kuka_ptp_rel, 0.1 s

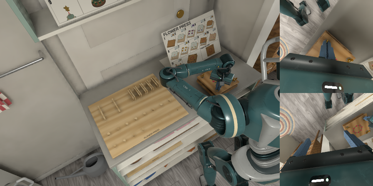R joints 156 51 -111 117 -41 101 -117, 286 -205 321, 0 0 -100, 0 100 0, 110. L joints 89 33 -86 125 -88 93 -130, 329 82 78, 0 -1 -100, 67 74 -1, 2. Torso joints 345. Base. Camera -301 538 980, 62 0 -79, -15 -98 -12

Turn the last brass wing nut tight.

R: PTP_REL {A1 0.01, A2 -0.06, A3 0.02, A4 -0.09, A5 0.04, A6 0.05, A7 -0.02}
L: PTP_REL {A1 0.35, A2 -0.02, A3 -0.28, A4 -0.07, A5 0.25, A6 -0.19, A7 -11.81}
L: GRIP(1.3)
